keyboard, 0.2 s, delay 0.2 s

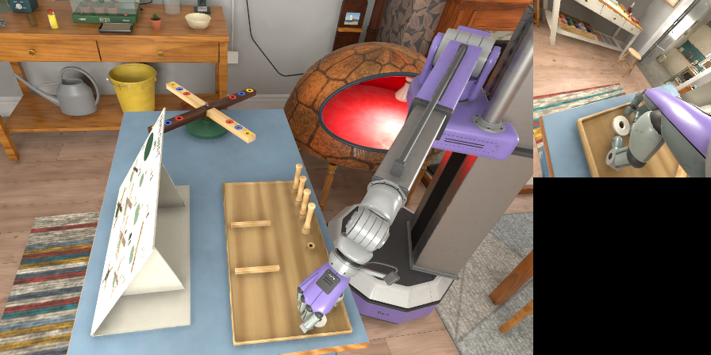R 170 726 364, 0 100 0, -74 0 -68, 22, tips 16 20 106, 17 77 105, 6 36 87, -8 31 78, -18 32 71. Camera 730, 5 67 74, 100 -8 0

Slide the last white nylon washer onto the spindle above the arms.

> r1 w1 x6 thumb 1 4 -3 index 2 -5 0
